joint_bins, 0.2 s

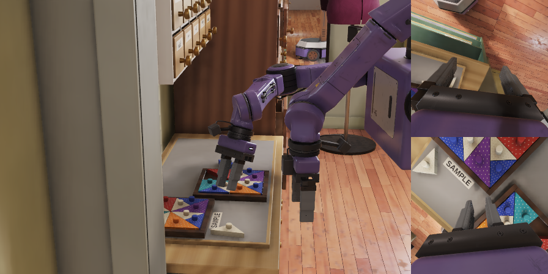R joints 81 20 93 91 -85 -83 -128, 542 44 71, 28 26 -92, 71 -70 1, 28. L joints 168 17 -6 129 -13 -46 21, 390 310 124, 0 0 -100, 0 100 0, 94. Torso joints 710. Base. Camera 612 1492 666, -1 -95 -31, -100 2 -2

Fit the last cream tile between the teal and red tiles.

129 95 126 99 120 134 134 75 128 128 128 128 128 128 128 255 128 128 128 128
